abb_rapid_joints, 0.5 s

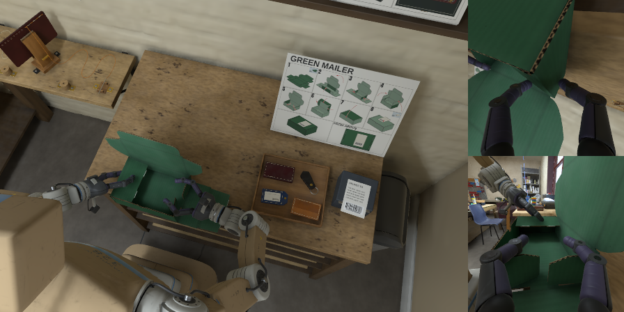R joints 23 24 -35 58 -61 40 86, 365 -73 931, 17 99 -1, 99 -17 0, 58, tips 0 -37 145, 0 37 147. L joints 29 42 -88 119 26 -47 -16, 375 105 920, 69 -43 -58, 17 88 -45, 45, tips 0 30 146, 0 -32 147. Torso joints 604. Base. Camera 69 -373 2073, 38 12 -92, 29 -96 0
T_ROB_R: MoveAbsJ [22.7,24.4,-35.4,57.8,-60.6,39.9,86.4], vmax, fine, tool0;
T_ROB_R: g_MoveTo 58.0;
T_ROB_R: Set_thumb [0.0,-37.4,145.5];
T_ROB_R: Set_index [0.0,37.2,146.7];
T_ROB_L: MoveAbsJ [29.4,41.6,-88.4,119.0,26.3,-47.3,-16.4], vmax, fine, tool0;
T_ROB_L: g_MoveTo 44.6;
T_ROB_L: Set_thumb [0.0,29.6,146.0];
T_ROB_L: Set_index [0.0,-31.6,147.1];
Set_torso [604.2];
Set_base [0.0,0.0,0.0];

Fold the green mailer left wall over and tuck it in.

T_ROB_R: MoveAbsJ [23.5,24.0,-37.7,54.2,-60.8,42.7,85.0], vmax, fine, tool0;
T_ROB_R: g_MoveTo 64.7;
T_ROB_R: Set_thumb [0.0,-40.4,146.5];
T_ROB_R: Set_index [0.0,42.1,146.6];
T_ROB_L: MoveAbsJ [36.5,30.0,-94.3,116.0,28.7,-74.0,-38.0], vmax, fine, tool0;
T_ROB_L: g_MoveTo 41.0;
T_ROB_L: Set_thumb [0.0,29.8,146.0];
T_ROB_L: Set_index [0.0,-28.2,146.6];
Set_base [-0.1,0.1,0.0];
